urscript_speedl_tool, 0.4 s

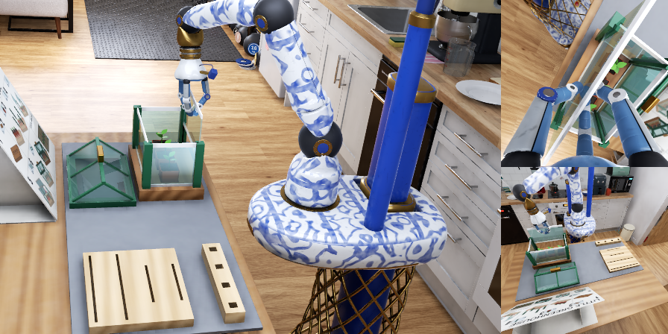R -74 785 1804, 11 98 -19, -96 6 -27, 1, tips 0 -11 147, 6 4 146, -6 4 146. Base. Camera 1873, 5 46 88, 99 -12 0

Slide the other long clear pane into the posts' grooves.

speedl(in_tool([-0.033, 0.007, 0.153, 0.00, 0.01, 0.00]), a=5)
rq_move(255)
set_thumb([0.000, 0.000, 0.000])
set_index([0.000, 0.000, 0.000])
set_middle([0.000, 0.000, 0.000])
set_base([0.000, 0.000, 0.000])
